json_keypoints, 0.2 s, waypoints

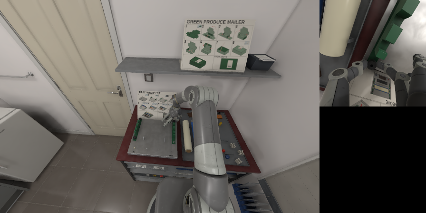R 686 92 65, -2 2 -100, -40 92 2, 21, tips 0 -26 175, 30 113 167, 0 19 176, -30 113 166. Base. Camera 22 165 891, 72 7 -69, 10 -99 0
{"arm": {"points": [688.6, 90.1, 185.2, 694.5, 73.3, 64.8, 678.1, 111.2, 65.8], "thumb": [0.0, -25.8, 174.8], "index": [30.3, 112.9, 166.6], "middle": [0.0, 18.9, 176.3], "ring": [-30.3, 112.9, 166.3]}, "base": [0.0, 0.0, 0.000]}

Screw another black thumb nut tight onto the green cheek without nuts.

{"arm": {"points": [689.7, 90.5, 186.1, 687.3, 79.0, 65.9, 687.4, 105.8, 66.3], "thumb": [0.0, -15.0, 171.4], "index": [30.3, 104.9, 171.6], "middle": [0.0, 3.3, 170.7], "ring": [-30.3, 104.9, 171.3]}}
